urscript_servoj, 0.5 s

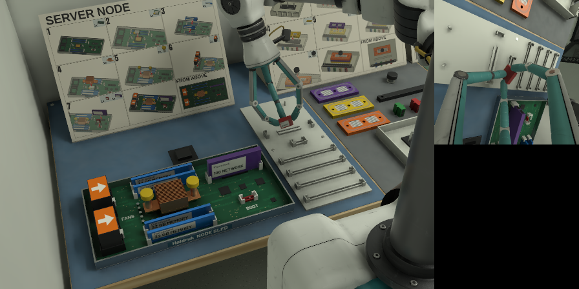R joints 107 23 -111 61 -73 106 47, 582 -166 905, -35 -24 -90, -92 25 30, 18, tips 0 -7 195, 20 5 198, -17 3 198. Torso joints 273. Camera -167 242 1575, 71 -23 -66, -33 -94 -2
servoj([1.8651, 0.3987, -1.9373, 1.0680, -1.2737, 1.8501, 0.8232])
rq_move(229)
set_thumb([0.000, -0.007, 0.195])
set_index([0.020, 0.005, 0.198])
set_middle([-0.017, 0.003, 0.198])
set_torso([0.273])

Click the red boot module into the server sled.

servoj([1.7850, 0.5221, -1.8815, 1.0141, -1.1470, 1.8931, 0.4114])
rq_move(251)
set_index([0.002, 0.002, 0.193])
set_middle([0.001, 0.000, 0.193])
